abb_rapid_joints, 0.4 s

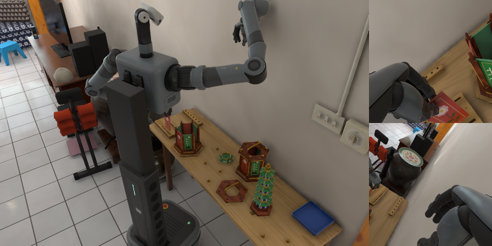R joints 69 83 -29 105 120 -86 -18, 520 -222 750, 1 -1 -100, 40 92 0, 38, tips 17 20 123, 26 74 125, 6 74 124, -13 40 67. L joints -24 47 -36 113 -5 -30 39, 364 225 179, 4 -1 -100, -95 32 -4, 0, tips 17 -39 124, 24 -55 124, 6 -54 125, -13 -42 58. Torso joints 925. Base. Camera -812 -994 1345, 60 54 -59, 65 -76 -4
T_ROB_R: MoveAbsJ [68.6,82.7,-29.0,105.5,120.2,-85.7,-17.9], vmax, fine, tool0;
T_ROB_R: g_MoveTo 38.0;
T_ROB_R: Set_thumb [17.1,19.6,123.2];
T_ROB_R: Set_index [26.0,74.0,124.5];
T_ROB_R: Set_middle [5.6,74.1,124.1];
T_ROB_R: Set_ring [-13.1,40.2,66.7];
T_ROB_L: MoveAbsJ [-23.8,46.9,-36.1,113.3,-5.0,-30.4,38.9], vmax, fine, tool0;
T_ROB_L: g_MoveTo 0.0;
T_ROB_L: Set_thumb [16.7,-39.1,123.6];
T_ROB_L: Set_index [24.2,-55.1,124.5];
T_ROB_L: Set_middle [5.6,-53.7,124.6];
T_ROB_L: Set_ring [-13.4,-41.8,57.6];
Set_torso [925.3];
Set_base [0.0,0.0,0.0];

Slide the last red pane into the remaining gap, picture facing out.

T_ROB_R: MoveAbsJ [68.8,82.5,-29.2,105.3,120.0,-85.7,-18.0], vmax, fine, tool0;
T_ROB_R: g_MoveTo 38.2;
T_ROB_R: Set_thumb [17.3,20.0,123.2];
T_ROB_R: Set_index [26.5,74.2,124.5];
T_ROB_R: Set_middle [5.6,73.3,124.1];
T_ROB_R: Set_ring [-13.3,40.0,66.2];
T_ROB_L: MoveAbsJ [-19.6,66.4,-37.2,130.5,9.5,-33.8,34.2], vmax, fine, tool0;
T_ROB_L: Set_thumb [18.8,-54.4,118.0];
T_ROB_L: Set_index [23.2,-48.1,121.8];
T_ROB_L: Set_middle [5.6,-45.5,120.7];
T_ROB_L: Set_ring [-13.3,-41.6,57.6];
Set_base [-0.1,0.0,0.0];
